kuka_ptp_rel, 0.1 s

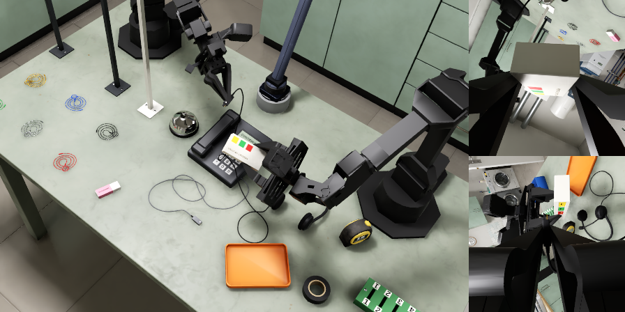R joints 61 16 69 16 38 -102, 323 81 320, 26 82 -52, -27 -46 -85, 6. L joints 16 -1 120 82 71 -87, 355 185 232, -5 -96 -27, 89 8 -45, 45. Camera 939 569 1125, -49 -36 -79, -65 75 6

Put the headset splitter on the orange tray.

R: PTP_REL {A1 -0.44, A2 0.36, A3 0.33, A4 1.64, A5 -1.04, A6 -1.61}
R: GRIP(1.7)
L: PTP_REL {A1 -0.41, A2 -0.67, A3 0.93, A4 1.45, A5 0.07, A6 -1.51}
L: GRIP(41.0)
